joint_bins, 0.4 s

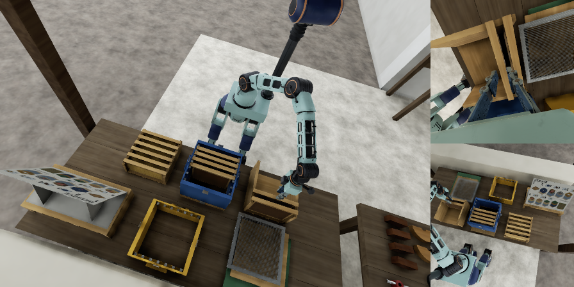R joints -45 49 -21 73 18 61 111, 543 329 228, 0 0 -100, 100 2 0, 25. Torso joints 361. Base. Camera 1042 -30 1228, -55 -4 -83, -29 95 15

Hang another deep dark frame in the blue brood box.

129 137 130 131 131 117 128 62 128 128 128 128
